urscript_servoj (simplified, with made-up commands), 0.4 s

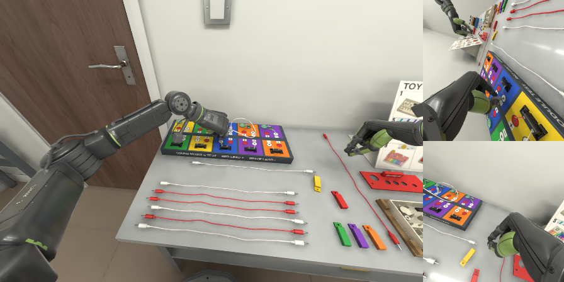R joints 73 84 -59 107 93 -62 31, 470 -363 136, 1 36 -93, 100 -3 0, 0, tips 14 37 123, 19 49 125, 6 44 68, -10 41 61, -22 40 55. L joints 74 29 -67 83 92 -56 -63, 579 20 66, 47 -15 -87, 18 98 -7, 0, tips 14 -39 125, 16 -59 126, 7 -44 64, -10 -43 57, -22 -42 52. Torso joints 241. Base. Head 6 42. Camera 105 7 467, 74 7 -67, 10 -100 0
right: servoj([1.2689, 1.4664, -1.0338, 1.8614, 1.6266, -1.0740, 0.5452])
right: rq_move(255)
right: set_thumb([0.014, 0.037, 0.123])
right: set_index([0.019, 0.049, 0.125])
right: set_middle([0.006, 0.044, 0.068])
right: set_ring([-0.010, 0.041, 0.061])
right: set_little([-0.022, 0.040, 0.055])
left: servoj([1.2930, 0.5078, -1.1773, 1.4545, 1.6010, -0.9790, -1.1003])
left: rq_move(255)
left: set_thumb([0.014, -0.039, 0.125])
left: set_index([0.016, -0.059, 0.126])
left: set_middle([0.007, -0.044, 0.064])
left: set_ring([-0.010, -0.043, 0.057])
left: set_little([-0.022, -0.042, 0.052])
set_torso([0.241])
set_base([0.000, 0.000, 0.0000])
set_head([0.0999, 0.7331])

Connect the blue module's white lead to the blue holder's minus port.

right: servoj([1.2692, 1.4646, -1.0338, 1.8607, 1.6253, -1.0749, 0.5461])
right: set_thumb([0.015, 0.041, 0.122])
right: set_index([0.018, 0.051, 0.125])
right: set_middle([0.006, 0.044, 0.069])
right: set_ring([-0.011, 0.041, 0.060])
right: set_little([-0.021, 0.040, 0.055])
left: servoj([1.3219, 0.5172, -1.2438, 1.5484, 1.3880, -0.9412, -0.7830])
left: set_thumb([0.018, -0.061, 0.116])
left: set_index([0.020, -0.036, 0.117])
left: set_middle([0.007, -0.045, 0.063])
left: set_ring([-0.011, -0.043, 0.057])
left: set_little([-0.022, -0.042, 0.051])
set_base([0.000, 0.000, -0.0001])
